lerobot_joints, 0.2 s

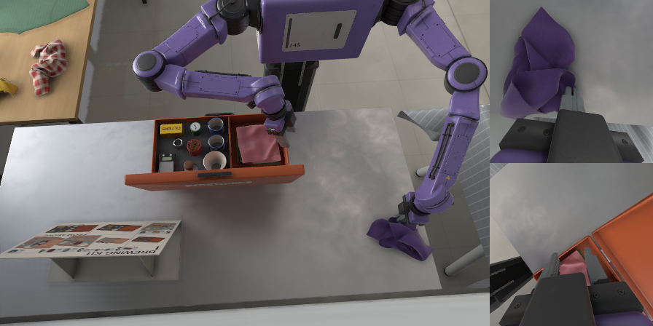R joints 72 61 104 137 -76 -87 37, 380 -99 195, 17 35 -92, 90 -44 0, 48. L joints 88 30 57 58 -53 -69 -56, 622 279 14, 4 -1 -100, -99 14 -4, 2. Torso joints 836. Base. Camera 862 -259 1111, -40 2 -92, 7 100 -1
{"right_j1.pos": 72.2, "right_j2.pos": 60.8, "right_j3.pos": 104.5, "right_j4.pos": 137.1, "right_j5.pos": -75.8, "right_j6.pos": -86.9, "right_j7.pos": 36.9, "right_grip.pos": 52, "left_j1.pos": 88.2, "left_j2.pos": 30.3, "left_j3.pos": 56.7, "left_j4.pos": 57.6, "left_j5.pos": -52.9, "left_j6.pos": -68.8, "left_j7.pos": -55.8, "left_grip.pos": 3, "t1.pos": 836.3, "forward.pos": 0.0, "left.pos": 0.0, "turn_left.pos": 0.0}

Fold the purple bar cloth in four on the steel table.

{"right_j1.pos": 72.3, "right_j2.pos": 60.9, "right_j3.pos": 104.5, "right_j4.pos": 137.3, "right_j5.pos": -75.8, "right_j6.pos": -87.0, "right_j7.pos": 37.0, "right_grip.pos": 52, "left_j1.pos": 89.8, "left_j2.pos": 31.0, "left_j3.pos": 56.4, "left_j4.pos": 59.6, "left_j5.pos": -52.5, "left_j6.pos": -70.0, "left_j7.pos": -54.9, "left_grip.pos": 0, "t1.pos": 836.1, "forward.pos": 0.1, "left.pos": 0.0, "turn_left.pos": 0.0}
